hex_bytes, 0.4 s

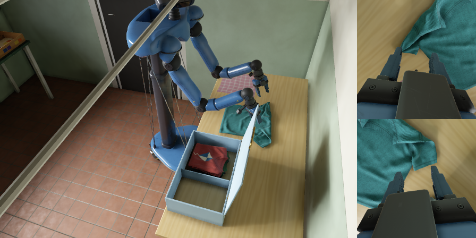R 421 1297 1280, 35 93 -6, 45 -23 -86, 56. L 522 1297 1545, 30 93 -19, -91 22 -35, 56. Base. Camera 1469, -5 70 71, 100 7 0

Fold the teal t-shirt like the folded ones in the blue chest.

5A45207CD88777E55572B5AEAC27D5761788A9F767800800800
